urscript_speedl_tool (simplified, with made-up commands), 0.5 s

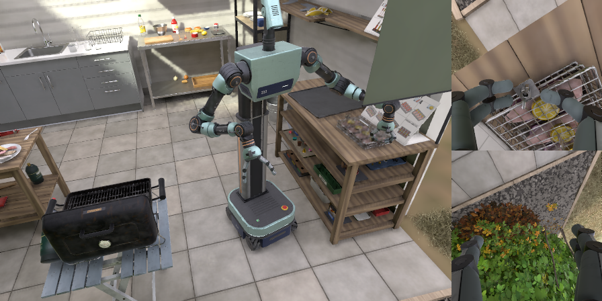R 105 909 1044, 27 82 -51, 95 -32 -2, 126, tips 0 -75 146, 12 74 147, -12 74 147. L 878 1024 1440, 0 100 0, -94 0 33, 36, tips 0 27 130, 12 -26 131, -12 -26 131. Base. Camera 1870, -3 58 81, 100 6 0

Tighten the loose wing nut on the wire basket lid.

right: speedl(in_tool([0.000, 0.000, 0.000, 0.00, 0.00, 0.00]), a=5)
right: rq_move(0)
right: set_thumb([0.000, 0.000, 0.000])
right: set_index([0.000, 0.000, 0.000])
right: set_middle([0.000, 0.000, 0.000])
left: speedl(in_tool([-0.001, -0.001, 0.000, 0.00, 0.00, 0.02]), a=5)
left: rq_move(214)
left: set_thumb([0.000, -0.004, 0.000])
left: set_index([0.000, 0.012, 0.000])
left: set_middle([0.000, 0.012, 0.000])
set_base([0.000, 0.000, 0.000])
